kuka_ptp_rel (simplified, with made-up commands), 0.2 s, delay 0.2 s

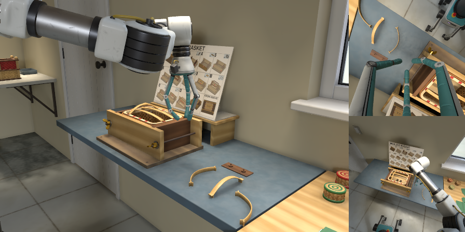R joints 66 50 -67 98 72 -100 -40, 596 -326 183, -1 -8 -100, 10 99 -8, 33, tips 0 -23 199, 20 11 200, -20 12 200. Torso joints 451. Base. Camera -170 -980 483, 71 65 -28, 68 -74 0

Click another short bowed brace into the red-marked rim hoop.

PTP_REL {A1 -1.31, A2 2.00, A3 0.01, A4 -0.39, A5 -0.46, A6 1.76, A7 -2.15}
GRIP(33.2)
